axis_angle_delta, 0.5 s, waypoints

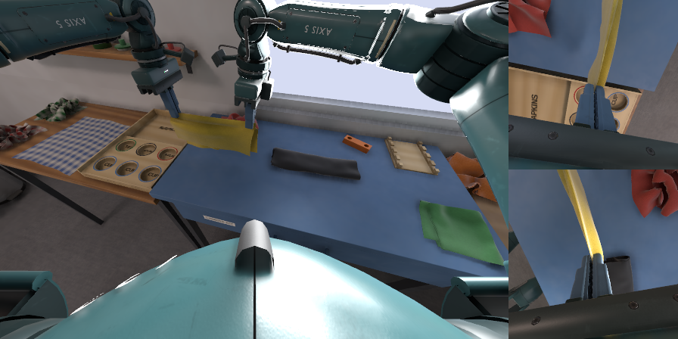R 496 12 955, 3 7 -100, 97 -25 1, 2. L 546 225 955, -3 -6 -100, -97 26 1, 2. Base. Head 0 49. Camera 107 0 1210, 66 0 -75, 0 -100 0

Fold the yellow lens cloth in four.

right position: 0.8 -0.2 -0.6; rotation: -0.48 0.68 -0.55 0.5; gripper: 0.5
left position: 1.0 -0.2 -0.6; rotation: -0.47 -0.86 0.21 0.4; gripper: 0.0
base: 0.0 0.0 0.0
